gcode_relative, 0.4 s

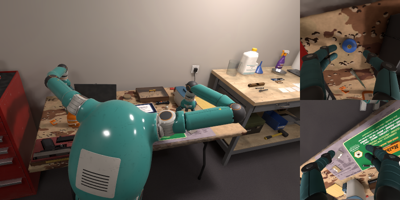R 371 -326 191, 0 0 -100, 0 100 0, 76, tips 0 -47 146, 12 46 147, -12 46 147. L 510 649 62, -1 1 -100, 32 -95 -1, 64, tips 0 41 146, 12 -40 146, -12 -40 147. Base. Camera -646 -271 943, 83 15 -54, 24 -97 9

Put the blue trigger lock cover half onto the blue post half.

T1 G91 G1 X0.0 Y0.0 Z0.0 A0.0 B0.0 C0.0 S75.9
T2 G91 G1 X0.6 Y0.0 Z-38.3 A0.0 B0.0 C0.0 S64.0
